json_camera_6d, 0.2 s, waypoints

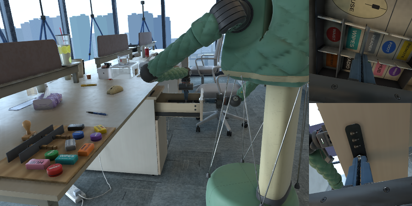R 398 -17 1805, -98 -1 21, 5 95 29, 4. L 252 -36 1881, 5 96 29, -98 -1 21, 2. Base. Camera 1140, -5 -95 -29
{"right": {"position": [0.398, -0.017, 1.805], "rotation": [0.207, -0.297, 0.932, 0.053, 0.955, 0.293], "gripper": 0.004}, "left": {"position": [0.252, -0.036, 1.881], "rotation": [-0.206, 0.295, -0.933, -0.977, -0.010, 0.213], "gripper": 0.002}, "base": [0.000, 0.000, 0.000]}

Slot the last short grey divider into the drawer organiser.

{"right": {"position": [0.399, -0.017, 1.806], "rotation": [0.209, -0.297, 0.932, 0.053, 0.955, 0.292], "gripper": 0.000}, "left": {"position": [0.251, -0.036, 1.880], "rotation": [-0.206, 0.296, -0.933, -0.977, -0.009, 0.213], "gripper": 0.000}, "base": [0.000, 0.000, 0.001]}
